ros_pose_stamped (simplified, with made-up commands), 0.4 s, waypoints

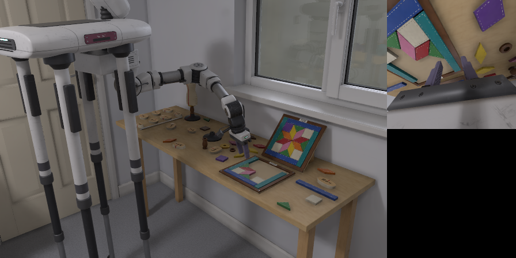R 472 -492 58, 21 -11 -97, 42 91 -1, 45. Base. Camera -738 -1277 741, 69 62 -36, 66 -75 -4
pose: {position: {x: 0.4718, y: -0.4924, z: 0.0577}, orientation: {x: 0.215, y: 0.969, z: -0.030, w: 0.116}}
gripper: {position: 0.0450}
base: {forward: 0.0000, left: 0.0000, turn_left: 0.000}

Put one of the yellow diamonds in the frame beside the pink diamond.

pose: {position: {x: 0.5328, y: -0.4355, z: 0.0367}, orientation: {x: -0.009, y: 1.000, z: 0.002, w: 0.008}}
base: {forward: 0.0001, left: 0.0002, turn_left: 0.000}
